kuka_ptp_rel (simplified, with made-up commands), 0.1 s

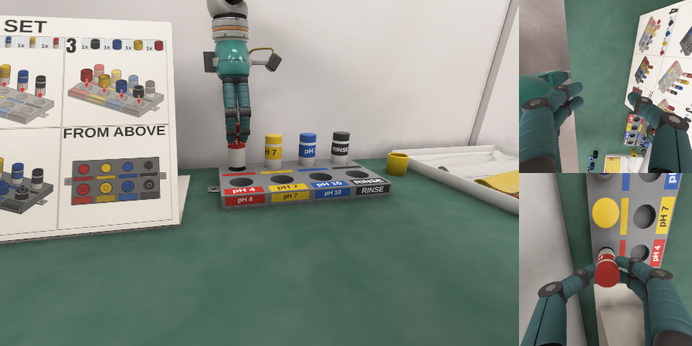R joints 111 28 -76 43 -88 91 39, 646 -71 915, 0 -2 -100, -100 0 0, 24, tips 0 -20 145, 12 21 146, -12 20 146. L joints 129 87 -66 114 -55 110 63, 369 249 1152, 0 1 -100, 100 -1 0, 64, tips 0 41 145, 12 -40 147, -12 -40 147. Torso joints 426. Base. Head -12 20. Camera 193 -19 1000, 92 -20 -34, -21 -98 0

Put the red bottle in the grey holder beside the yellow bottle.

R: PTP_REL {A1 -0.03, A2 -0.10, A3 -0.18, A4 0.11, A5 -0.21, A6 -0.13, A7 0.19}
R: GRIP(8.8)
L: GRIP(64.9)
